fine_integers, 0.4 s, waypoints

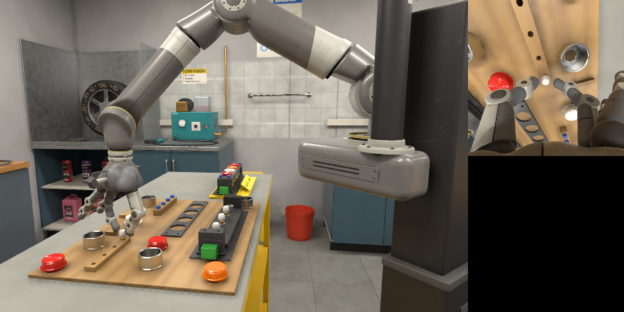R 459 492 60, 4 2 -100, 88 47 5, 28, tips 0 -26 176, 30 124 157, 0 24 178, -30 124 157. Base. Camera -387 689 369, 83 -54 -15, -55 -84 -1
45921,49244,5982,16111,26709,628,2760,0,-2646,17605,3035,12432,15701,0,2444,17804,-3034,12409,15735,0,0,0

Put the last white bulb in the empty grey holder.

45983,49300,4908,16118,26703,655,1761,0,-2004,17554,3034,12413,15755,0,1711,17707,-3034,12324,15822,1,0,3
